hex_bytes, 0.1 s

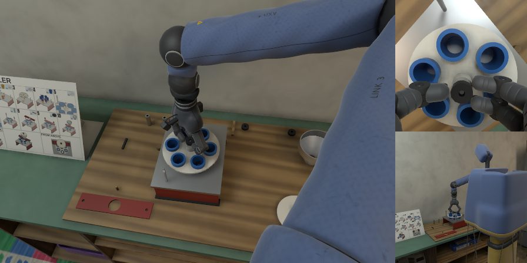R -53 735 521, 0 100 -2, -57 2 82, 29, tips 0 -27 158, 15 24 160, -15 24 160. Camera 907, -3 79 61, 100 4 0

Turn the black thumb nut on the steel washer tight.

7F880080280A7F55B0CFD80080C7FE800800800800800800
